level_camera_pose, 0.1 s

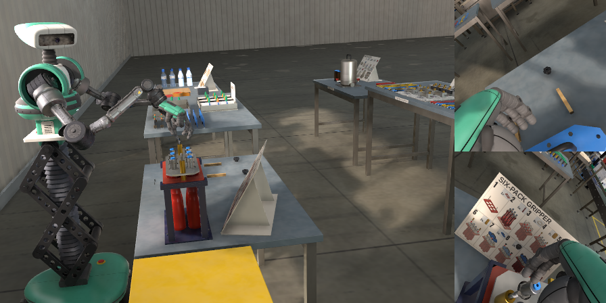R -225 439 1832, 0 100 0, 99 0 -12, 31, tips 15 24 124, 24 70 125, 6 70 125, -10 40 66, -21 39 60. L -262 586 2320, 3 99 -11, -99 1 -17, 42, tips 15 -18 124, 21 -75 125, 4 -75 125, -12 -77 122, -28 -79 109. Base. Camera 799, -2 28 96, 100 5 0
R444610708500600500599500488031t500500500i500500500m500500500r500500500l500500500 L434647830503599489401501483042t500500500i500500500m500500500r500500500l500500500 B500500500

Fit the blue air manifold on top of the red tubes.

Rt500500501m499499499 L437657835500600498401500486044t500501500i500499500l500501500
